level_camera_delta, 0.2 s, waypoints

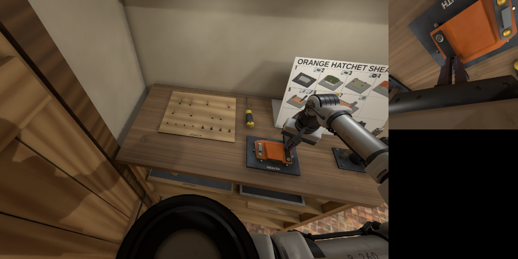R 372 586 368, 1 100 1, -89 0 46, 7. Base. Camera 641, 0 79 61, 100 0 0

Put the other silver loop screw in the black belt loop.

R500502499500500500493 B500500500
